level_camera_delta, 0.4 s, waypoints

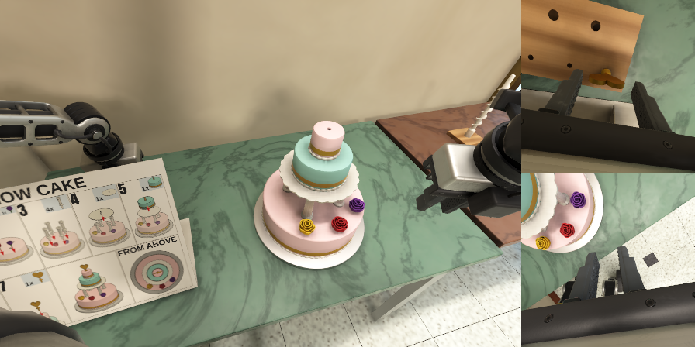R 264 295 221, 4 96 29, 99 0 -14, 25. L -329 464 411, -4 98 17, 97 0 25, 62. Base. Head 18 46. Camera 575, 0 72 69, 100 0 0

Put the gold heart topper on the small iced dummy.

R500500500 L500521499500500500500 B500500500 E500500
